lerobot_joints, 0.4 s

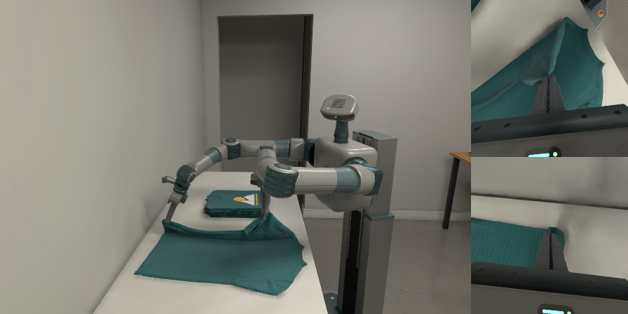R joints 92 21 -102 67 -107 72 -109, 842 -192 89, 37 -15 -92, -36 -93 0, 3. L joints 100 20 -88 127 101 -89 -32, 420 26 186, 0 0 -100, -67 74 0, 3. Torso joints 659. Base. Camera 859 1348 819, -22 -94 -27, -97 23 -1
{"right_j1.pos": 92.1, "right_j2.pos": 21.2, "right_j3.pos": -102.1, "right_j4.pos": 66.6, "right_j5.pos": -106.5, "right_j6.pos": 71.6, "right_j7.pos": -108.6, "right_grip.pos": 2, "left_j1.pos": 100.3, "left_j2.pos": 20.5, "left_j3.pos": -88.2, "left_j4.pos": 126.6, "left_j5.pos": 100.5, "left_j6.pos": -88.6, "left_j7.pos": -31.6, "left_grip.pos": 2, "t1.pos": 659.1, "forward.pos": 0.0, "left.pos": 0.0, "turn_left.pos": 0.0}

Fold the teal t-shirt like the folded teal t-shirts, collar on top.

{"right_j1.pos": 90.7, "right_j2.pos": 18.4, "right_j3.pos": -102.4, "right_j4.pos": 63.9, "right_j5.pos": -107.9, "right_j6.pos": 70.3, "right_j7.pos": -107.6, "right_grip.pos": 2, "left_j1.pos": 96.8, "left_j2.pos": 28.1, "left_j3.pos": -91.1, "left_j4.pos": 128.6, "left_j5.pos": 95.6, "left_j6.pos": -88.0, "left_j7.pos": -41.7, "left_grip.pos": 2, "t1.pos": 657.9, "forward.pos": 0.0, "left.pos": 0.0, "turn_left.pos": 0.0}
